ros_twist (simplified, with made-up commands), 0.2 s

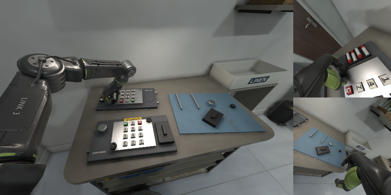R 351 -385 235, -1 0 -100, 100 0 -1, 28, tips 15 17 124, 15 77 125, 6 43 74, -10 40 66, -21 39 60. L 528 290 45, 0 0 -100, 40 -92 -1, 18, tips 15 -30 124, 24 -62 125, 5 -63 125, -10 -40 61, -21 -40 55. Base. Head 10 41. Camera 105 13 468, 75 14 -65, 18 -98 0

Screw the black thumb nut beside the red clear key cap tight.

right_twist: {linear: {x: 0.000, y: 0.000, z: 0.000}, angular: {x: 0.00, y: 0.00, z: 0.00}}
right_gripper: {position: 0.028}
right_thumb: {thumb_x: 0.000, thumb_y: 0.000, thumb_z: 0.000}
right_index: {index_x: 0.000, index_y: 0.000, index_z: 0.000}
right_middle: {middle_x: 0.000, middle_y: 0.000, middle_z: 0.000}
right_ring: {ring_x: 0.000, ring_y: 0.000, ring_z: 0.000}
right_little: {little_x: 0.000, little_y: 0.000, little_z: 0.000}
left_twist: {linear: {x: 0.000, y: 0.000, z: 0.000}, angular: {x: 0.00, y: 0.01, z: -1.96}}
left_gripper: {position: 0.003}
left_thumb: {thumb_x: -0.001, thumb_y: -0.008, thumb_z: -0.005}
left_index: {index_x: 0.000, index_y: 0.000, index_z: 0.000}
left_middle: {middle_x: 0.000, middle_y: 0.000, middle_z: 0.000}
left_ring: {ring_x: 0.000, ring_y: -0.002, ring_z: -0.007}
left_little: {little_x: -0.001, little_y: -0.003, little_z: -0.005}
cmd_vel: {linear: {x: 0.000, y: 0.000}, angular: {z: 0.00}}
head: {pan: 0.00, tilt: 0.00}
